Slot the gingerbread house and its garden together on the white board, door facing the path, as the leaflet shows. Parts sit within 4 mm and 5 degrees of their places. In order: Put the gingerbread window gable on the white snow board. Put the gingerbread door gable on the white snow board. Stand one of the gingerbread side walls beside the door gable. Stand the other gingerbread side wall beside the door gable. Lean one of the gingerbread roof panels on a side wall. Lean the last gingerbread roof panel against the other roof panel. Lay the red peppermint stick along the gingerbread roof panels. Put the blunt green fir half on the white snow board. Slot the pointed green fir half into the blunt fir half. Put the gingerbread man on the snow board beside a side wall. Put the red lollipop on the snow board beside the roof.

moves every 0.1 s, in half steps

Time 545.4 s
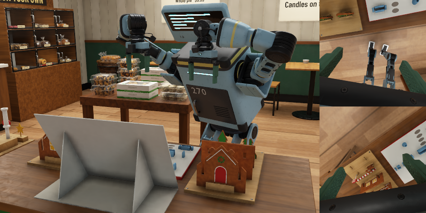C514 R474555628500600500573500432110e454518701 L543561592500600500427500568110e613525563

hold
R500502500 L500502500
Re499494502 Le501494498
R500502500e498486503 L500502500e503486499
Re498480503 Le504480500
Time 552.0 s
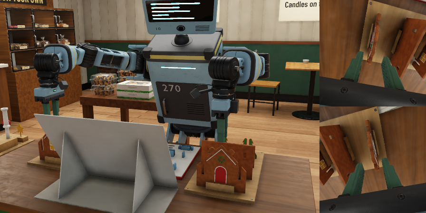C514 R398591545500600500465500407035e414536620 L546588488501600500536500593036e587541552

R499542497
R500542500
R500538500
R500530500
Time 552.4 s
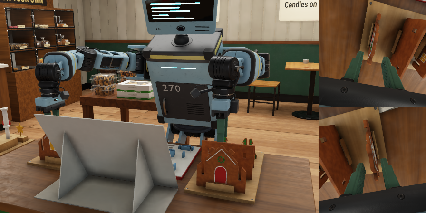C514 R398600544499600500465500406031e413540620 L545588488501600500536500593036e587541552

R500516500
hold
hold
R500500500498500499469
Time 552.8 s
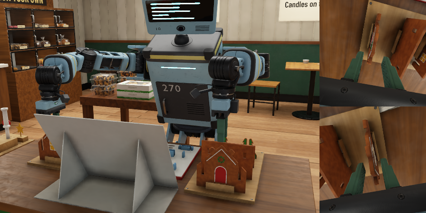C514 R398602544499600500465500406031e413541620 L546588488501600500535500593036e587541552

hold
hold
hold
R501494498
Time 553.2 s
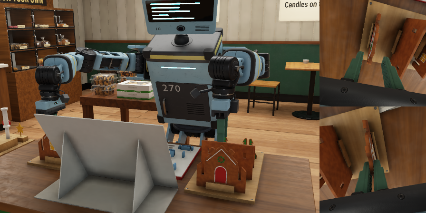C514 R398602544500600499465499406006e412541621 L546588488501600500535500593036e587541552

R501476498
R503456499
R510454499500500500500
R524466496
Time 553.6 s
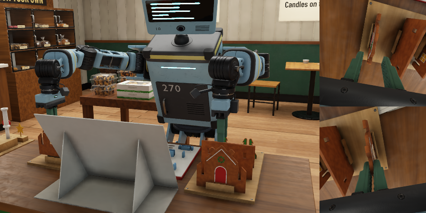C514 R398594544500600499465499406006e413537621 L546588488501600500535500593036e587541552

R550476492e510472499
R577478487e514470497
R596480487
R604482486
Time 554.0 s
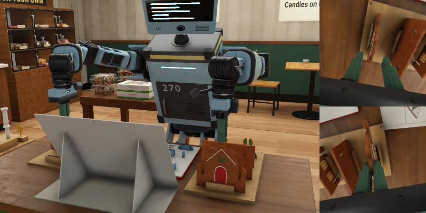C514 R414590542500600500465499406006e416532620 L546588488501600500535500593036e587541552

R608484483
R608484483
R610484484500498500500
R608484483
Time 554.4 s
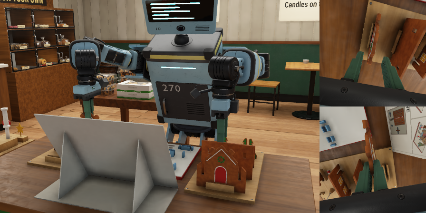C514 R434587539500600500465500406006e423528615 L545588488501600500535500593036e587541552

R608486483e552484474
R608488483501498498500e558488473
R608488486e561492470
R607484485e565492473
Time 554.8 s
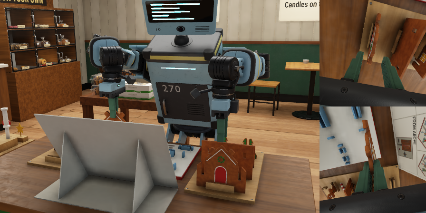C514 R458584536500600500467500406006e435526609 L546588488501600500535500593036e588541552

R608488483
R608498483
R600522485
R587538486
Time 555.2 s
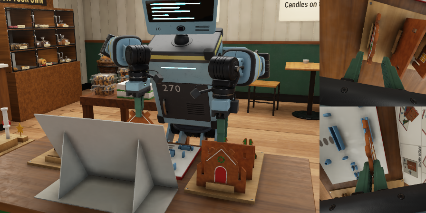C514 R481583533500600500467500406006e451527603 L546588488501600500535500593036e587541552

R559548493
R531544496498498499500
R511526498
R503508499500500500500
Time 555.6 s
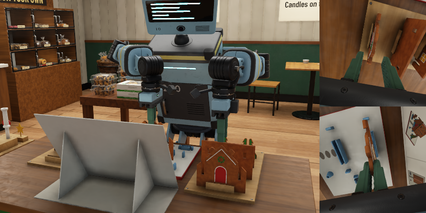C514 R492593531500600500467500405006e457532600 L545588488501600500535500593036e587541552

R500500500
hold
L500504500500500500497
R499502502 L500518500499500502497
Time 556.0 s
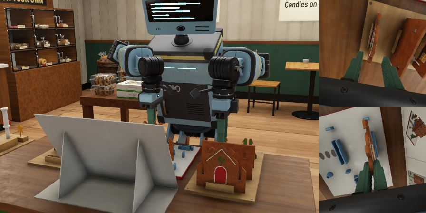C514 R492593531500600500467500406006e457532600 L546588488501600500535500593034e588541552

R501506503 L499532502501500503497
R501514503 L502542501
R499520502 L500544500
R498524499 L500538500
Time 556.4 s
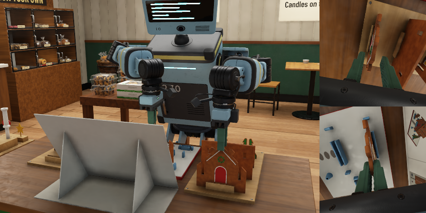C514 R492596532500600500467500406006e456534600 L546596488500600500535500594031e589546552

R500524500 L499530502499500502469
R500524500 L500516500
R500522500 L502506501
R500514500
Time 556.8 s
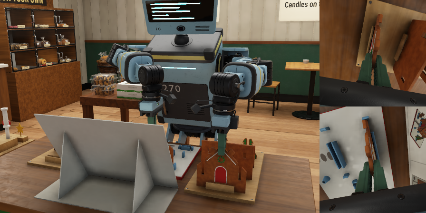C514 R492601532500600500467500406006e456536599 L546600488499600499535501593006e590548552

hold
hold
R500502500500500500518
hold
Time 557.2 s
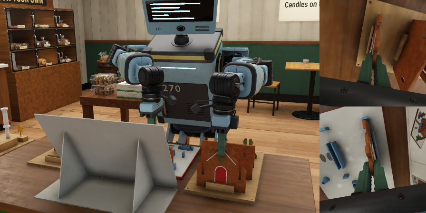C514 R492602532500600500467500406014e456536599 L546600488499600499535501593006e591548552

hold
hold
R500486500 L500488500
R500462500 L498464499e491476499
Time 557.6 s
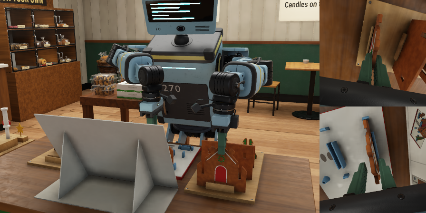C514 R492600532500600500467500406024e456536599 L546599488499600500535501594006e591548552

R497450501 L495446504e494466501
R495456504 L490444515
R484470514500500500503 L482440529
R465484530e449468520 L468434546e509484501
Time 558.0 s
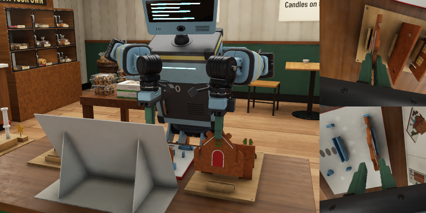C514 R490592534500600500467500406027e454531601 L543586492499600499535501594006e591541552

R443492545500500500504 L457426560e514458509
R427494555 L453428570e509452508
R420500566 L453432574501498498500e502460508
R419498564 L450436575
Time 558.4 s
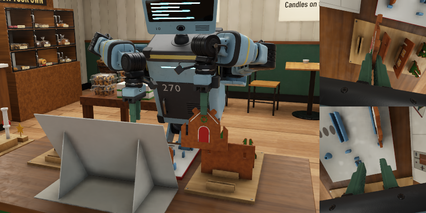C514 R474590546500600499467499406028e435524609 L532571507500600499535501594006e593533554

R418500562500502500504 L447446580
R419506564 L445466586
R417502563e428488565 L443480589502498501500e490480505
R419504564 L444506592e486488503
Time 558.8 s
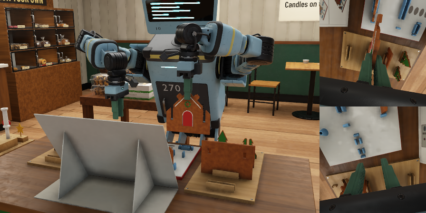C514 R458591558500600499466499406032e417521623 L522565524500600499534501594006e591528555

R419502564500500500504 L445526591e481498500
R418502562500502500500 L444536588
R417504563 L444544585
R417504563 L446550584
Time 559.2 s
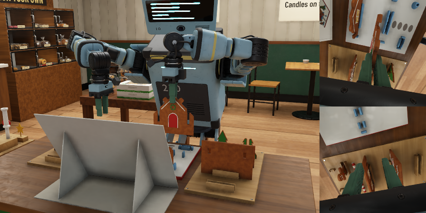C514 R438592574500600499465499406036e403522639 L508573545500600499534501594006e586529555

R419506564e454512580 L452556579502498501500
R419510564e458518580 L460568570
R426522560e458542573 L472570551
R433542553 L485560528
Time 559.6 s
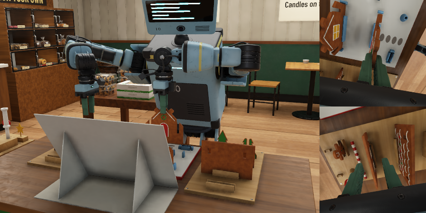C514 R421596587500600499465499406036e393528657 L501587558500600500533500594006e579534554

R448554541502502501500 L494542510
R471552524 L499520502
R487534509
R496516502
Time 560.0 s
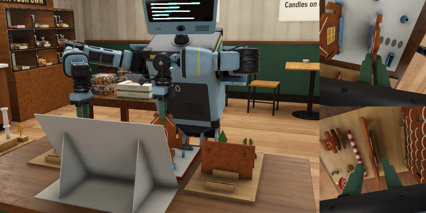C514 R415605591500600499465500406036e390534663 L500592559499600500533500594006e578537553

hold
hold
hold
R502524501501500498497 L502502501
R501550503503498499495 L503506502501502498500
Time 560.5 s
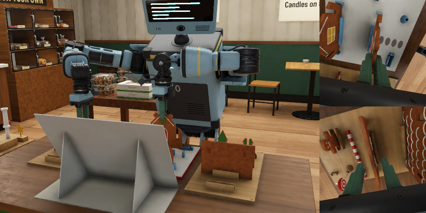C514 R415607591501600500465500406033e390535663 L501592559499600500533500594006e578537553

R501558503 L501516503
R500546500500500500469 L499522502
R500526500 L500526500e498506499
R499510502e501498498 L500524500
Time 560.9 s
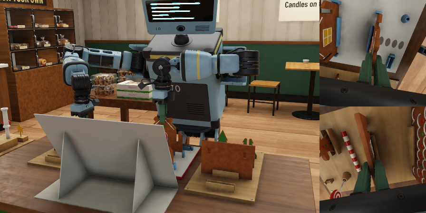C514 R415616592501600501465501406007e390539661 L501596559500600500534499594006e578539553

L502522501
L500520500
L500514500
hold
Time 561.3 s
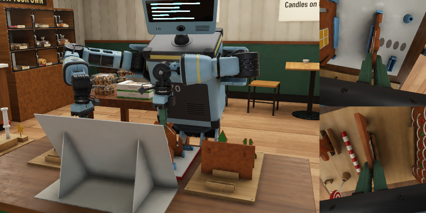C514 R415616592501600500465501406006e390538661 L501600559500600500534500594006e578540553

hold
R500476500 L499500502500500500518
R502448501500498500500
R510434495500488500500
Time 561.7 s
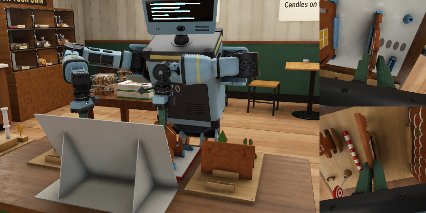C514 R415611592501600500466501406005e390537662 L500600559500600500534500594023e578541553

R521434490500476500500 L502496501
R532438480500466500500 L501476498
R543442473500462500500e516470467 L502454497
R553446469500462500500e520466461 L505454496
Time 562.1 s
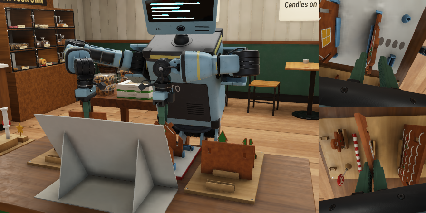C514 R422598588500600500488500401005e392531658 L501595559500600500534500594024e578538553

R555448469500464500500e523470456 L513466494500500500503
R556454467500464500500e527470453 L537480486
R559456464498462499500 L563490476500500500503
R561460463500462500500 L584498468
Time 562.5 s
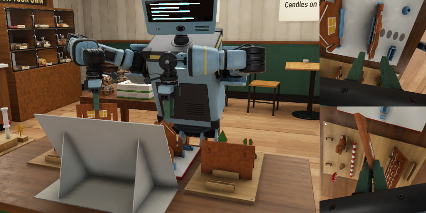C514 R434588581500600500516500401005e397525649 L508590556500600500534500594030e586536553

R563462464500464500500 L595502463498502499503e597504505
R562468461500464500500 L600504462e595504511
R563472460498462499500 L600506462500500500503e598506517
R566478459498462499500 L598508461500500500500
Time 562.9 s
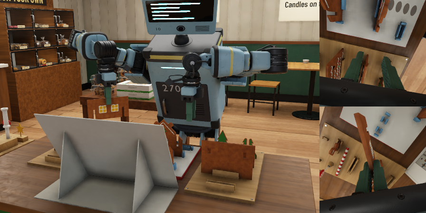C514 R448580573500600500543500410005e405521637 L530591548500600500534500594036e607538555

R566482459500464500500 L598508461
R566486459500464500500 L597510462
R567488457500462500500 L596512461500502500500
R567494457500462500500e555498447 L589528464e568518531
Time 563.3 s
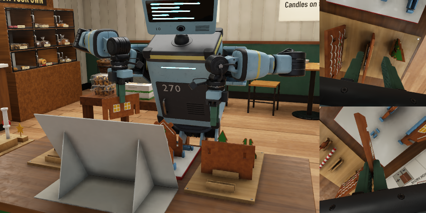C514 R463577564500600501567500425005e416520625 L551593539499600500535501594036e626542562

R567500457497464501500e557500451 L578544471e553522532
R566510456497464501500e556510453 L550550482e534522521
R562522459500462500500e553518453 L525546490e516516508
R553536465500464500500 L508528495
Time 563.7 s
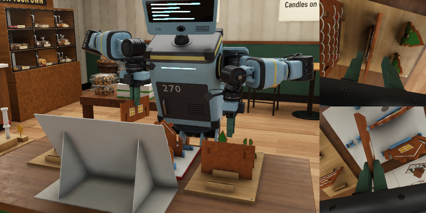C514 R477579555500600500585500447005e428522615 L563603535499600500535500594036e634546566

R543548473498468499500
R527546484498474499500
R513538491500480500500
R502522497500488500500
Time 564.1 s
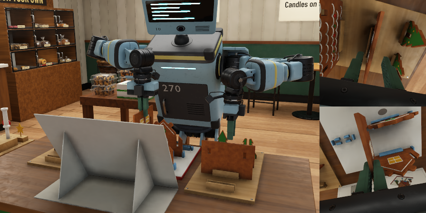C514 R484589550500600500594500465005e433528609 L563604535500600500535501594036e634546566

L500500500
hold
hold
R501506503 L502516497500500500497
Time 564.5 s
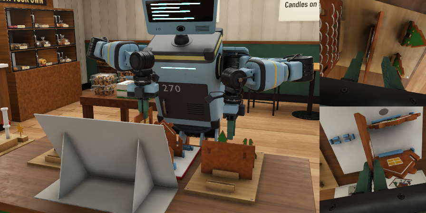C514 R484590550500600500595500467005e433529609 L563604535500600499535501594036e634546566

R501512503 L503532495498500499495
R499520502 L502542497
R500524500 L500542500
R502528501 L500536500
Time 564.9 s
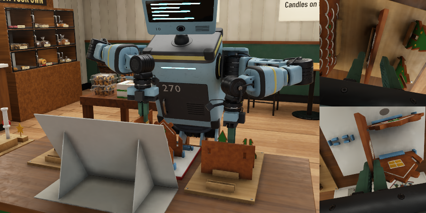C514 R484593551500600500594500467005e432531609 L563611534500600499535501594031e634549566

R502528501 L502528501500500500469
R500534500 L500516500
R500540500
R500548500
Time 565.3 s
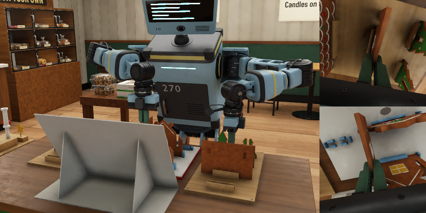C514 R484600551500600500595500467005e432535608 L563616534500600499535501594006e634551566

R498550499e504516493
R500550500e503518495
R500546500
R500540500
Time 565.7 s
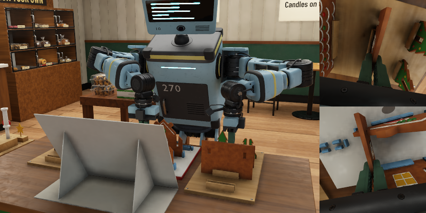C514 R484612551500600500594500467005e433539607 L563616534500600499535501594006e634551566

R499532502
R500516500
hold
hold
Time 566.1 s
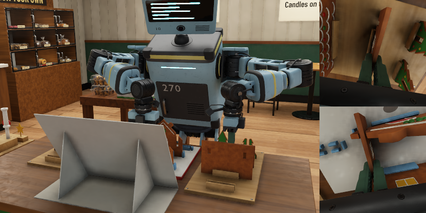C514 R484616551500600500594500467005e433542606 L563616534500600499535501594006e634551566

R500500500500500500518 L500478500
L500454500
R500500500 L496450500500494500500
R500496500 L490458501500486500500
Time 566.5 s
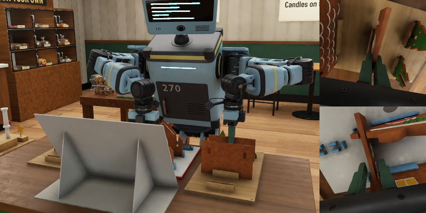C514 R484616551500600500594500467023e433542606 L563609534500600499534501594006e634548566

R500474500 L480458502500476500500
R498448499500502500500 L473456502500468500500e477474488
R492436502500512500500 L467454503500464500500
R482438505500524500504 L465456504500464500500
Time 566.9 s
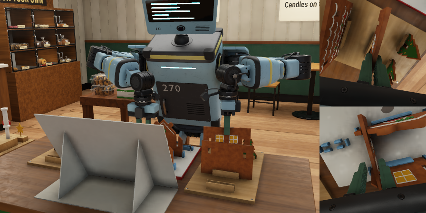C514 R483609551500600500594500466023e432537607 L559601534500600499516501599006e630544564

R466440509500532500500 L462456504500464500500
R452444512500536500500 L462458504502464501500
R442448513500536500500e464466534 L460460503500464500500
R439452514500536500503e467466533 L459460505500464500500
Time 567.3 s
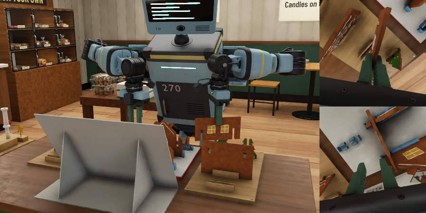C514 R474595553500600500581500441027e425530613 L549590535501600499485501599006e623539561

R434460515502538501500 L456462505500464500500
R430468517502538501500 L456468505500464500500e461478487
R429466514500538500500 L451464502499464502500
R428476516500538500503 L449472506499464502500
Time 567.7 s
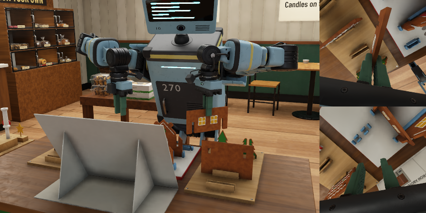C514 R459586556500600500561500421030e417524622 L539582536500600499459501591006e614534558

R425486517500538500500 L449480506500464500500
R424484516500536500500 L447480504500464500500
R423486517500536500500 L445486505502466501500e449480494
R423488517500538500500 L444492507500466500500
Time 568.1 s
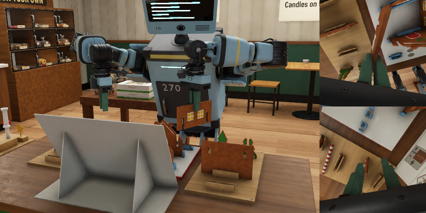C514 R442583560500600500537500407033e409524630 L528578538501600500436501577006e603531556

R423490517500538500500 L444498507499464502500
R423492517500538500503e476498534 L444504507499464502500
R424500518502538501500e479498534 L449516506500464500500
R424506518500538500500e478504531 L454526506500466500500
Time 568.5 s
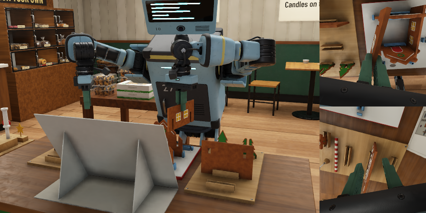C514 R426582563500600500508500400036e403524638 L516579539501600499417501556006e592530555

R427516518500536500500e478510531 L462532504499468502500
R432530518500536500500 L472536503502470501500
R441542515500536500500 L485534502502476501500
R452550512500536500500 L493528503500482500500
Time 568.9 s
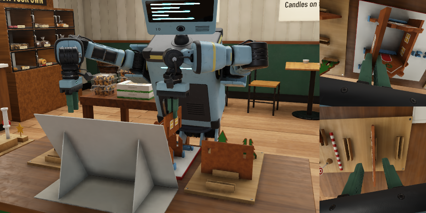C514 R411588567501600500481500402036e399528644 L509587540500600500407500537006e586533554

R470548510500528500500 L499514502
R485538505500520500500 L500504500
R496522502
hold
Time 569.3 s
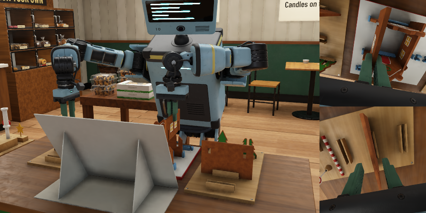C514 R406596568501600500465500406036e397531645 L509589540501600500406501533006e586533554

hold
hold
R498526499502502501496 L500506500
R498550499501502503494 L500512500502500501500
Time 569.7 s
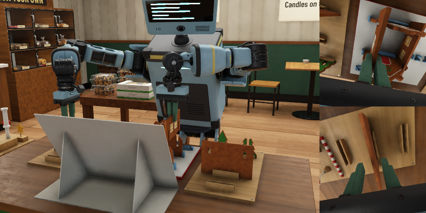C514 R406600568500600500464500407030e397532644 L509590540500600500406500533006e586534554

R500558500e499516494 L500520500
R500546500500500500469 L500524500
R500526500 L501526503
R500510500 L501530503
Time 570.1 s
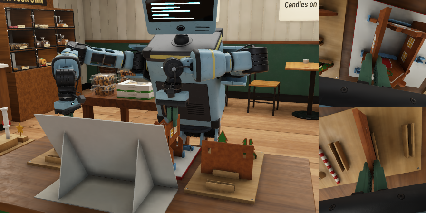C514 R406608568500600500464500407006e397535643 L509595540500600500406500533006e586536553

L500534500e501510498
L500540500e501512498
L500546500e499518497
L500550500
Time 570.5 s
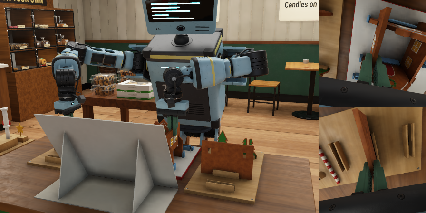C514 R406608568500600501464500407006e397535643 L509604540500600500406500533006e586539553

L500550500
L500546500
L500540500
L500530500
